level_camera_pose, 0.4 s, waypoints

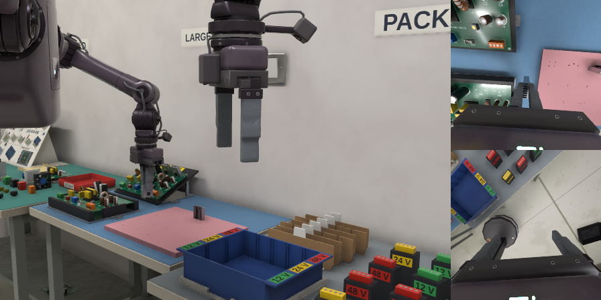R 13 87 597, 0 100 0, 24 0 -97, 110. L -239 336 1410, 0 100 0, 72 0 -70, 11. Base. Camera 409, 0 16 99, 100 0 0
R503522399500600500524500403110 L440584602500600500572500430011 B500500500

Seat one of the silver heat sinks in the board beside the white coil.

L428584609500600500515500401007
